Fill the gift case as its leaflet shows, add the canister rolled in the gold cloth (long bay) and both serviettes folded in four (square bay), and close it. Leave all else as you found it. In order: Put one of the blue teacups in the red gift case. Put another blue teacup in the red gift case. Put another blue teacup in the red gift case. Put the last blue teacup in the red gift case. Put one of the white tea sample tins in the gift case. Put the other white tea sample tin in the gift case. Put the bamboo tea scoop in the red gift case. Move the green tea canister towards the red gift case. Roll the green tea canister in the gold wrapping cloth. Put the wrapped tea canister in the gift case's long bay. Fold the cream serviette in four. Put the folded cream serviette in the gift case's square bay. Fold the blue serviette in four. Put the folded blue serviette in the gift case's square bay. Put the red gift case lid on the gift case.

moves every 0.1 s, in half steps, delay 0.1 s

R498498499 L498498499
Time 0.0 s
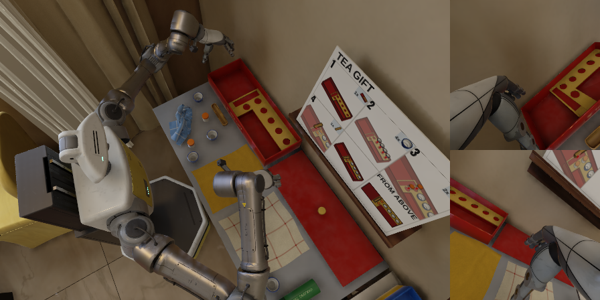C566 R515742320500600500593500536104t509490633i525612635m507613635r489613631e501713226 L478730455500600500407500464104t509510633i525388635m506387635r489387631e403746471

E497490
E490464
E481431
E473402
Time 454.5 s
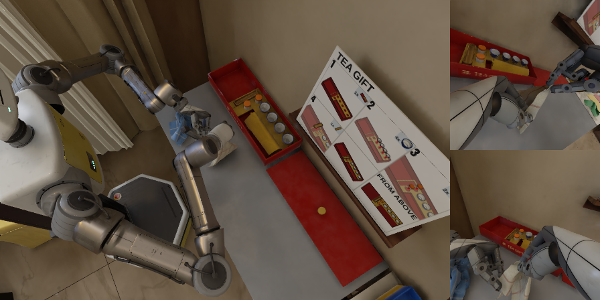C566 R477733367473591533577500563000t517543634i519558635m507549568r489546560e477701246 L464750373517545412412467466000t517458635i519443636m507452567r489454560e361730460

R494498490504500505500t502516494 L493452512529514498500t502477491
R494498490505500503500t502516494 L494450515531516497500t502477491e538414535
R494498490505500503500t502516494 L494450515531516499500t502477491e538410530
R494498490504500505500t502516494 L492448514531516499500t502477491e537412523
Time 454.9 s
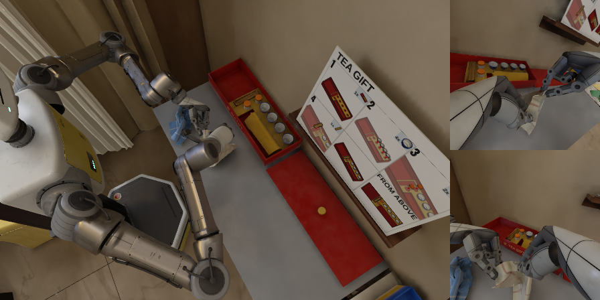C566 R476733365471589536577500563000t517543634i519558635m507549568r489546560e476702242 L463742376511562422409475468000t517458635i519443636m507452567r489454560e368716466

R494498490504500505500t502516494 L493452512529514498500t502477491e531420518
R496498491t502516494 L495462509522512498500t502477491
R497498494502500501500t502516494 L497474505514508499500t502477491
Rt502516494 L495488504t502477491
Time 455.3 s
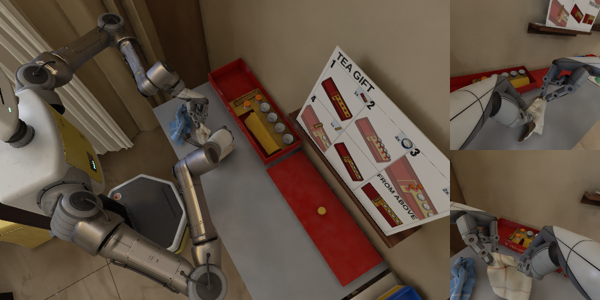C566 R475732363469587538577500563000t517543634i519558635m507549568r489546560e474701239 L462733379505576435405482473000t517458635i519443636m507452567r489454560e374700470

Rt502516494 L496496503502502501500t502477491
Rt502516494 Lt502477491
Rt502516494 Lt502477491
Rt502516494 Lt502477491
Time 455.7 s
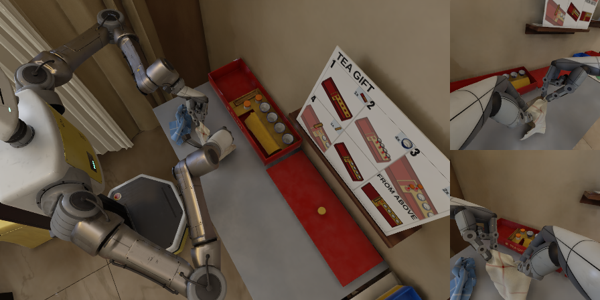C566 R475732363468587538577500563000t517543634i519558635m507549568r489546560e474701239 L462732380503578437405483474000t517458635i519443636m507452567r489454560e375697470

Rt501511496i501489496m500499502r500500501 Lt502477491
Rt499496499i499503499m500500502r500498505 Lt502477491
Rt497483500i498517500m500497508r500500507 Lt502477491
Rt497480500i498520500m500499507r500498509 Lt502477491
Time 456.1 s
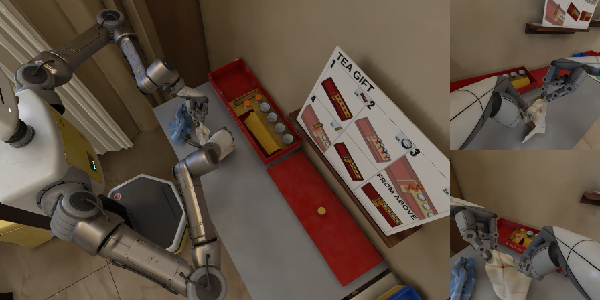C566 R475733363468587538577500563000t517542634i519559635m507548569r489546562e474701239 L462732379503578437405483474000t517458635i519443636m507452567r489454560e375697470

Rt497484501i498517501 Lt502477491
Ri499507500m500500502 Lt502477491
Rm500500504 Lt502477491
Lt502477491
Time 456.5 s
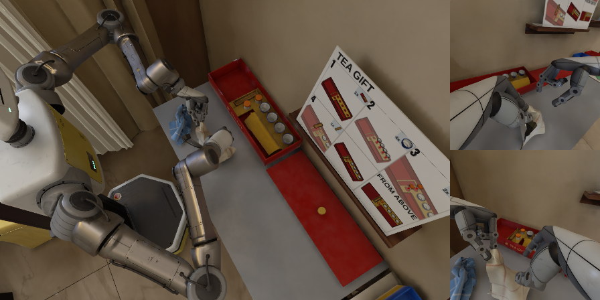C566 R475733363468587538577500563024t514523634i516579635m507547576r489544571e474701239 L462732380503578437405483474000t517458635i519443636m507452567r489454560e375697470

Lt502477491
Ri500499500 Lt502477491
Lt502477491
Lt502477491
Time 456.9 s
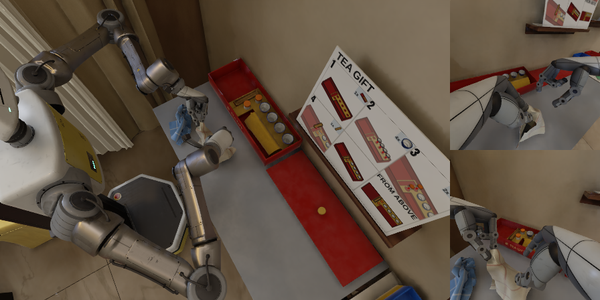C566 R475733363468587538577500563025t514522634i516579635m507547580r489544571e474701239 L462732380503578437405483474000t517458635i519443636m507452567r489454560e375697470

Lt502477491
Lt502477491
Lt502477491
Lt502477491
Lt502477491
Lt502477491
Lt502477491
Lt502477491
Lt502477491
R496498503 Lt502477491
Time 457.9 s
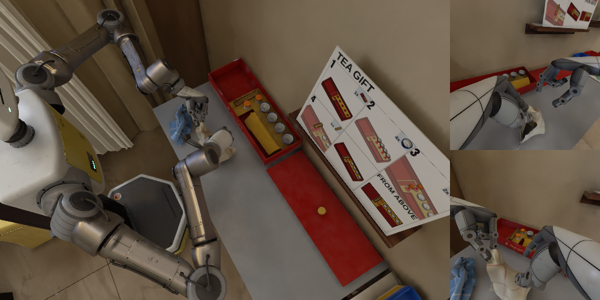C566 R475733363468587538577500563025t514522634i516579635m507547580r489544571e474701239 L462732379503578437405483474000t517458635i519443636m507452567r489454560e375697470

Lt502477491
Lt502477491
R497498498 Lt502477491
Lt502477491
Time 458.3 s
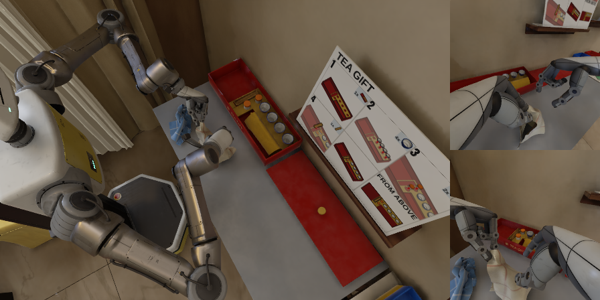C566 R475732363468587538577500563025t514522634i516579635m507547580r489544571e474702239 L462732380503578437405483474000t517458635i519443636m507452567r489454560e375697470

R499498497 L498494499503500499500t502477491
R504496489502500501500 L497484501508502498500t502477491
R511494476503500502500 L498472503515504497500t502477491
R518494464505500503500 L500458504525508496500t502477491
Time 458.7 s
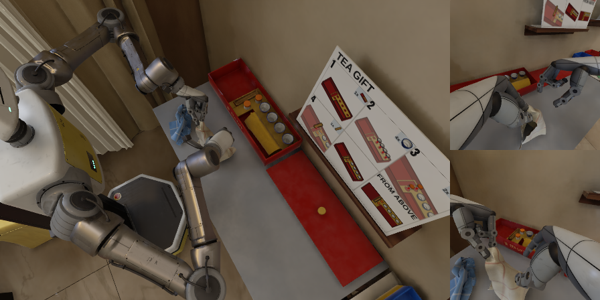C566 R477732361468586539577500563024t514522634i516579635m507547580r489544571e473700236 L462729380503581442404486475000t517458635i519443636m507452567r489454560e377694470

R521494454506502506500 L500448504531510494500t502477491
R523494451506500506500 L500444504532510495500t502477491
R524498454506500506500 L500444504531510494500t502477491
R523508455508500507500 L500442504527508492500t502477491
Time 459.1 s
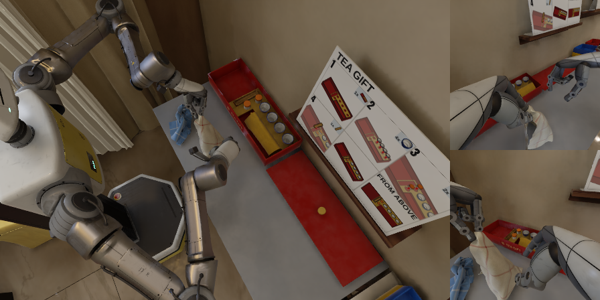C566 R481731352465583543577500563024t514522634i516579635m507547580r489544571e469695227 L462720382503591459402494479000t517458635i519443636m507452567r489454560e381683470

R520516456509500508500 L500442504522506489500t502477491
R516526459511500509500 L500442504520504488500t502477491e512446495
R514532462513500510500 L500442504520504488500t502477491
R513536464513500510500 L500442504522504489500t502477491
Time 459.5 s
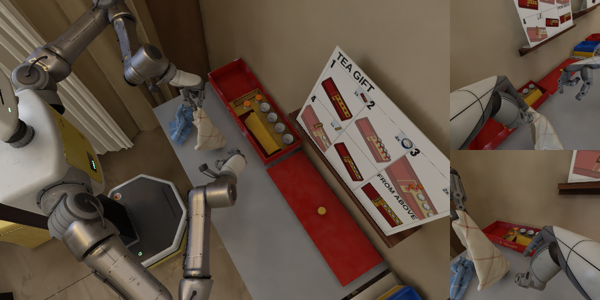C566 R485736343460578549577500563024t514522634i516579635m507547580r489544571e462690218 L463708383509596475402505483000t517458635i519443636m507452567r489454560e385671468

R512536466511500509500 L500446504519504490500t502477491
R508528473508500507500 L500456504516504493500t502477491
R505518482504502505500 L498470503510502494500t502477491
L496484503t502477491
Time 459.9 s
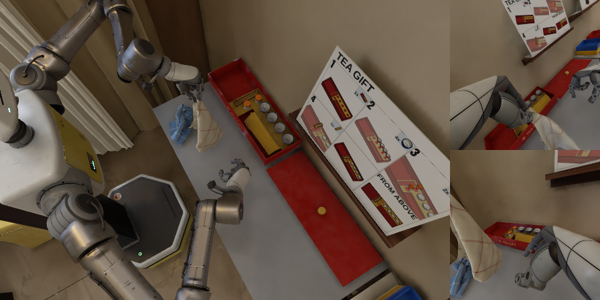C566 R488743336455571555578500563024t514522634i516579635m507547580r489544571e458687213 L464697385515598488402514487000t517458635i519443636m507452567r489454560e387660466

L496494503503500499500t502477491
Lt502477491
R497498501 Lt502477491
Lt502477491
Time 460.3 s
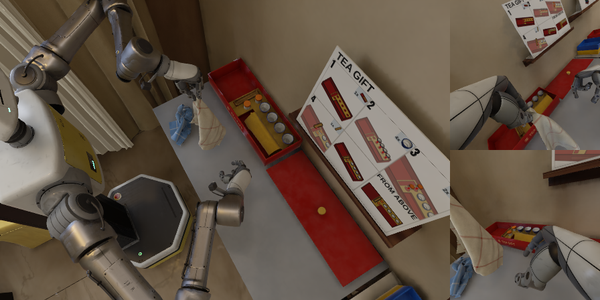C566 R488743336455571555578500563024t514522634i516579635m507547580r489544571e458687213 L464697385516598489402514487000t517458635i519443636m507452567r489454560e387660466

Lt502477491
Lt502477491
Lt502477491
Lt502477491
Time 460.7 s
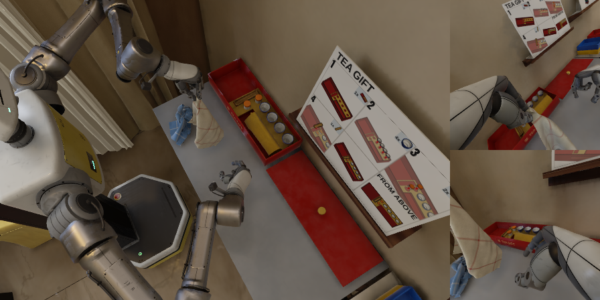C566 R489743336455571555578500563024t514522634i516579635m507547580r489544571e458687213 L464697385516598489402514487000t517458635i519443636m507452567r489454560e388660466

Lt502477491
Lt502477491
Lt502477491
Lt502477491
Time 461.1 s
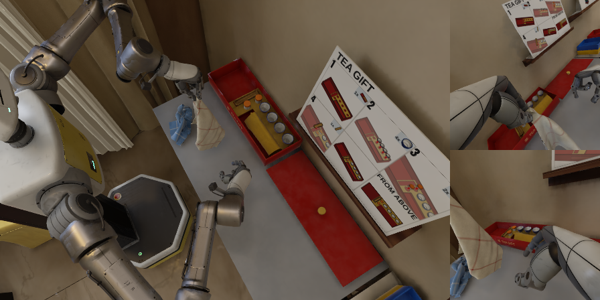C566 R489743336455571555578500563024t514522634i516579635m507547580r489544571e458687213 L464697385516598489402514487000t517458635i519443636m507452567r489454560e388660466

Lt502477491
Lt502477491
Lt502477491
Lt502477491
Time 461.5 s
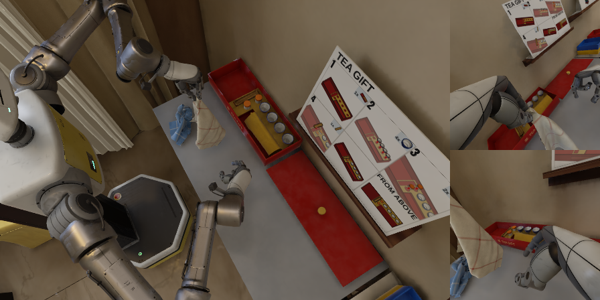C566 R489743336455571555578500563024t514522634i516579635m507547580r489544571e458687213 L464697385516598489402514487000t517458635i519443636m507452567r489454560e388660466

Lt502477491
Lt502477491
Lt502477491
Lt502477491
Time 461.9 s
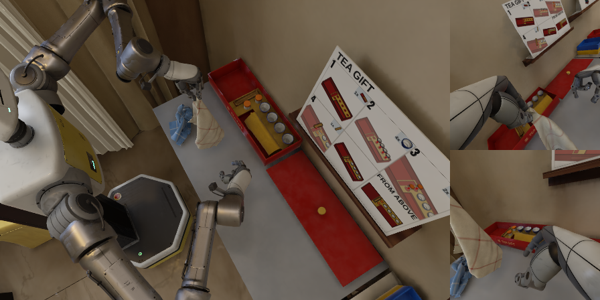C566 R489743336455571555578500563024t514522634i516579635m507547580r489544571e458687213 L464697385516598489402514487000t517458635i519443636m507452567r489454560e388660466

Lt502477491
Lt502477491
Lt502477491
Lt502477491
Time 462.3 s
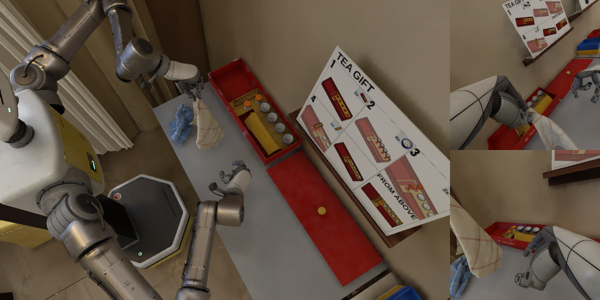C566 R489743336455571555578500563024t514522634i516579635m507547580r489544571e458687213 L464697385516598489402514487000t517458635i519443636m507452567r489454560e388660466

Lt502477491
Lt502477491
Lt502477491
Lt502477491
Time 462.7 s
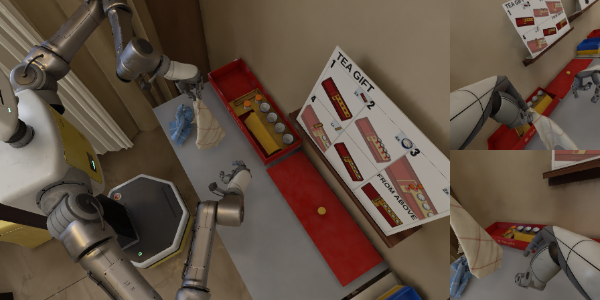C566 R489743336455571555578500563024t514522634i516579635m507547580r489544571e458687213 L464697385516598489402514487000t517458635i519443636m507452567r489454560e388660466

Lt502477491
Lt502477491
Lt502477491
Lt502477491
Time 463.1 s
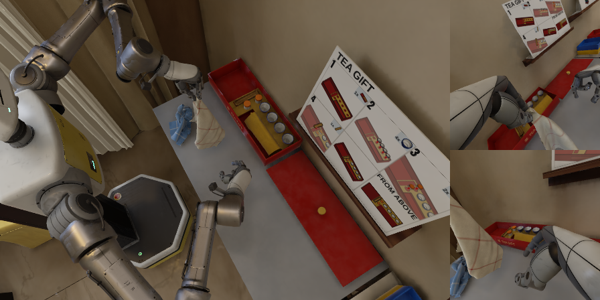C566 R489743336455571555578500563024t514522634i516579635m507547580r489544571e458687213 L464697385516598489402514487000t517458635i519443636m507452567r489454560e388660466

Lt502477491
Lt502477491
Lt502477491
Lt502477491
Lt502477491
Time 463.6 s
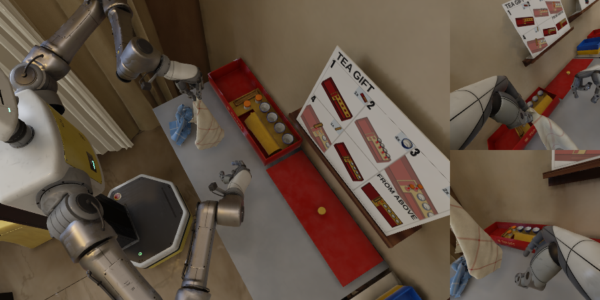C566 R489743336455571555578500563024t514522634i516579635m507547580r489544571e458687213 L464697385516598489402514487000t517458635i519443636m507452567r489454560e388660466

Lt502477491
Lt502477491
Lt502477491
Lt502477491
Lt502477491
Lt502477491
L496498500500506500500t502477491
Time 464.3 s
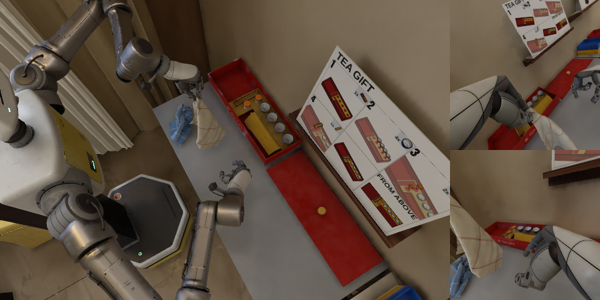C566 R489743336455571555578500563024t514522634i516579635m507547580r489544571e458687213 L464697385516598489402514487000t517458635i519443636m507452567r489454560e388660466

L495498502499514502500t502477491
L494498503501522503500t502477491
L492498502500528504500t502477491
L490500501500530504500t502477491
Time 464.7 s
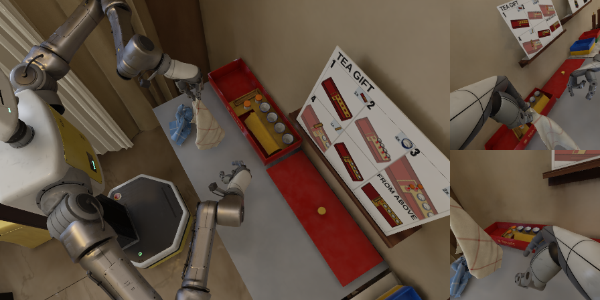C566 R489743336455571555578500563024t514522634i516579635m507547580r489544571e458687213 L463697385513598488401513497000t517458635i519443636m507452567r489454560e385660467

L492500502500530504500t502477491
L493500501500532504500t502477491
L491500500502532505500t503477491e485484506
L490498501502530505500t503477491
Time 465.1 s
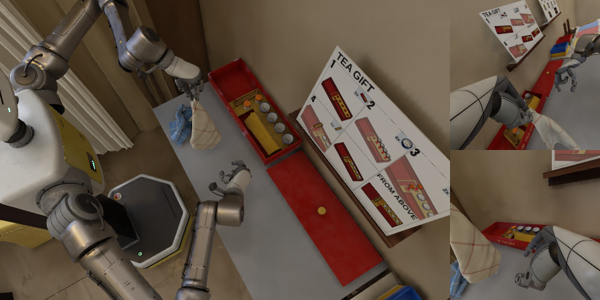C566 R488743336455571555578500563024t514522634i516579635m507547580r489544571e458687213 L462697385506599486402509520000t517458635i519443636m507452567r489454560e381659469

L490498501500530504500t503477491
L493500501500532504500t503477491
L493500501500532504500t503477491
L491498500502530505500t503477491
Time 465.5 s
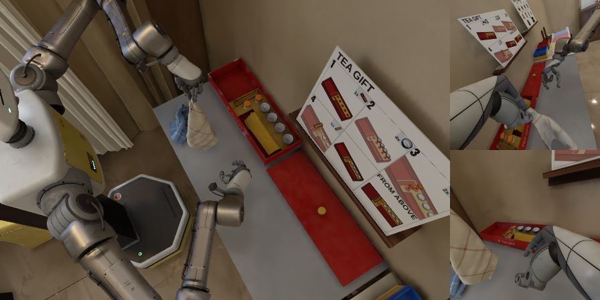C566 R488743336455571555578500563024t514522634i516579635m507547580r489544571e458687213 L460698385499599487409505542000t517458635i519443636m507452567r489454560e379656470

L491498500502530505500t503477491
L491500500502532505500t503477491
L489500499503532504500t503477491
L488500498504530505500t503477491
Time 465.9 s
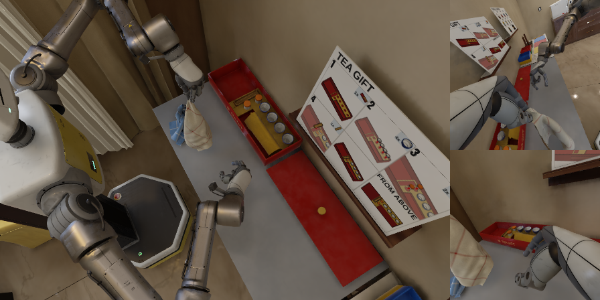C566 R489743336455571555578500563024t514522634i516579635m507547580r489544571e458687213 L459698385492599489422501562000t517458635i519443636m507452567r489454560e381656469

L488500498507530504500t503477491
L489498496507530504500t503477491
L487500495507530504500t503477491
L487500495507530504500t503477491
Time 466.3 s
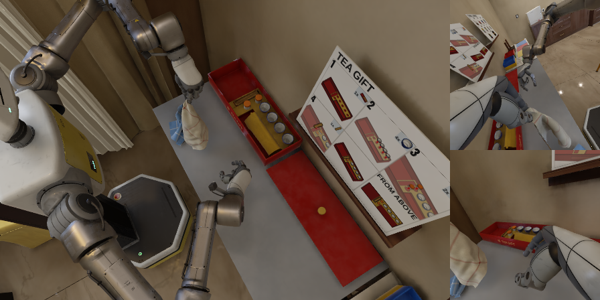C566 R489743336455571555578500563024t514522634i516579635m507547580r489544571e458687213 L457698384488599495438496578000t517458635i519443636m507452567r489454560e384656467

L489500496508530502500t503477491
L489500496508532502500t503477491e526496482
L487500495507532504500t503477491
L488500493507530504500t503477491
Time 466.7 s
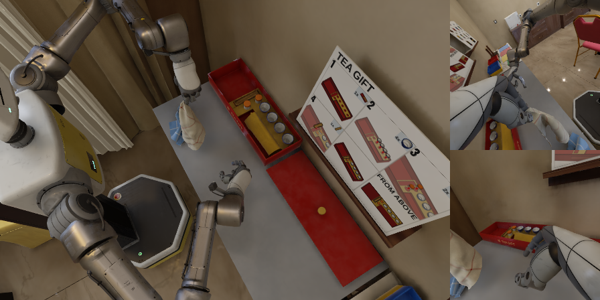C566 R489743336455571555578500563024t514522634i516579635m507547580r489544571e458687213 L455698383486599504458491590000t517458635i519443636m507452567r489454560e389656464

L487500495507530504500t503477491
L487500495507530504500t503477491
L487498495508530502500t503477491
L487498495508530502500t503477491
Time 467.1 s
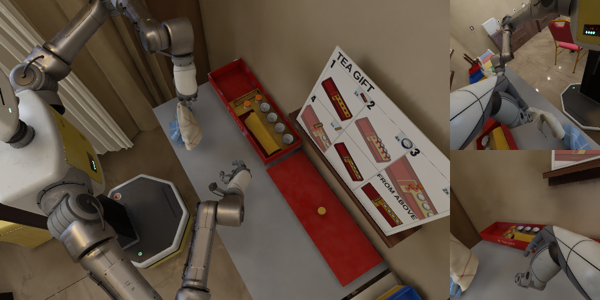C566 R489743336455571555578500563024t514522634i516579635m507547580r489544571e458687213 L452699382485598512479485597000t517458635i519443636m507452567r489454560e394656460

L487500495507530504500t503477491
L490500497503520502500t503477491
Lt503477491
Lt503477491
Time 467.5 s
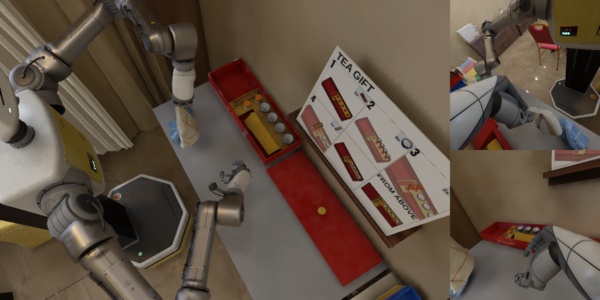C566 R489743336455571555578500563024t514522634i516579635m507547580r489544571e458687213 L451699382487597519499480598000t517458635i519443636m507452567r489454560e399656457

Lt503477491
Lt503477491
L498498499502500501500t503477491
Lt503477491
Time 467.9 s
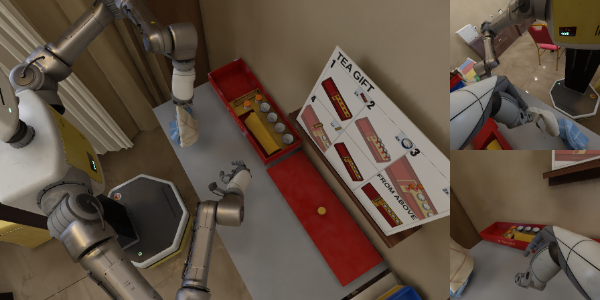C566 R488743336455571555578500563024t514522634i516579635m507547580r489544571e458687213 L451699382487597519499481598000t517458635i519443636m507452567r489454560e399656457

L494498499503510499500t503477491
L488500498503522499500t503477491
L487500495504530497500t503477491
L489498496505532498500t503477491e520496481
